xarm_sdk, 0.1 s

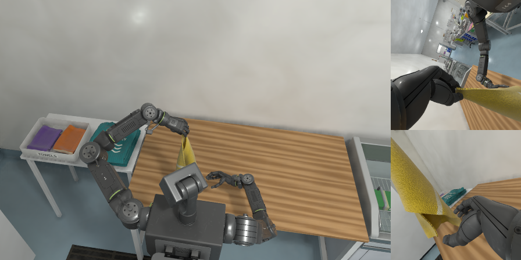R 500 -82 212, -46 82 -34, 87 50 3, 52, tips 12 7 104, 17 72 106, 3 72 105, -10 72 102, -23 75 92. L 492 63 568, 33 -36 -87, 31 91 -26, 1, tips 13 -32 105, 18 -48 106, 3 -43 105, -11 -40 103, -23 -42 92. Base. Camera -511 -95 1651, 69 7 -72, 14 -99 3
right.set_servo_cartesian([500.1, -82.1, 212.2, 174.3, -70.3, 125.3])
right.set_gripper_position(552)
right.move_thumb(12.3, 6.7, 104.5)
right.move_index(17.4, 71.6, 105.5)
right.move_middle(3.1, 71.7, 105.2)
right.move_ring(-10.5, 72.4, 102.4)
right.move_little(-23.1, 74.6, 91.7)
left.set_servo_cartesian([491.8, 63.2, 568.3, -163.3, 24.3, 168.1])
left.set_gripper_position(6)
left.move_thumb(12.6, -32.3, 104.6)
left.move_index(17.7, -47.8, 105.7)
left.move_middle(3.3, -43.1, 104.8)
left.move_ring(-10.9, -39.9, 102.5)
left.move_little(-23.5, -41.7, 91.7)
base.move(0.0, 0.0, 0.0)

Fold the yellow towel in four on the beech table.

right.set_servo_cartesian([491.4, -77.3, 199.6, 176.3, -75.5, 125.6])
right.set_gripper_position(551)
right.move_thumb(12.4, 7.0, 104.5)
right.move_index(17.4, 71.8, 105.5)
right.move_middle(3.1, 71.9, 105.2)
right.move_ring(-10.5, 72.0, 102.4)
left.set_servo_cartesian([487.0, 57.9, 571.3, -164.5, 26.0, 161.8])
left.set_gripper_position(3)
left.move_thumb(12.6, -33.3, 104.2)
left.move_index(17.4, -46.2, 104.6)
left.move_middle(3.3, -43.4, 104.9)
left.move_little(-23.4, -41.7, 91.7)
base.move(0.0, 0.1, 0.0)
